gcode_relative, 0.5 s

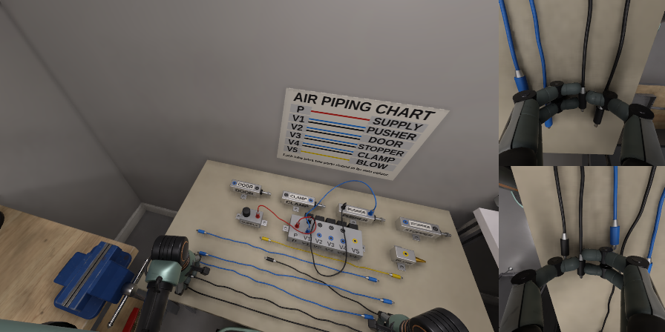R 198 -352 12, 0 0 -100, 98 -17 0, 3, tips 0 -12 128, 12 8 130, -12 9 130. L 305 219 -2, 0 0 -100, -98 18 0, 6, tips 0 14 129, 12 -9 130, -12 -11 130. Base. Camera 128 6 770, 66 7 -75, 10 -100 0

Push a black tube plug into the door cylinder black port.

T1 G91 G1 X11.0 Y14.9 Z46.3 A3.0 B-0.3 C0.5 S0.0
T2 G91 G1 X4.3 Y-14.1 Z62.9 A-7.0 B1.2 C2.6 S0.0
T2 M100 (thumb) 0.0 -8.2 -5.9
T2 M100 (index) 0.0 7.0 -4.3
T2 M100 (middle) 0.0 6.7 -4.3
